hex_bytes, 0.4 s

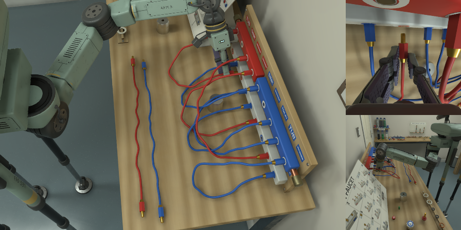R 178 854 693, 27 88 -40, 14 -45 -88, 14. Base. Camera 935, 0 86 52, 100 0 0

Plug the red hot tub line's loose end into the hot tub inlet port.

8018058CF7F88007F7FFF800800800
